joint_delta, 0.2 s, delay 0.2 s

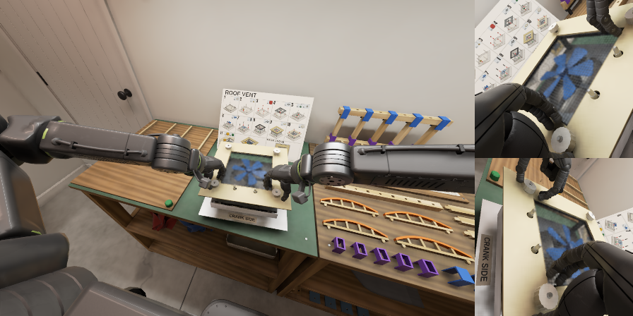R joints 112 36 -114 123 76 -43 40, 434 -16 145, -1 -3 -100, 58 82 -3, 43, tips 14 11 105, 21 67 106, 5 67 105, -8 34 55, -18 33 50. L joints 122 63 -125 140 60 -57 67, 420 173 147, 0 0 -100, -95 32 0, 34, tips 13 -16 104, 20 -63 105, 6 -62 105, -8 -34 55, -18 -32 50. Torso joints 725. Base. Camera 133 22 541, 71 19 -68, 26 -97 0

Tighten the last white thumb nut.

R499504501503496502500492t500504499i499499500m500495500r500500499l500500500 L500500500500499500501501t500500500i500500500m500500500r500500499l500500500 B500500500
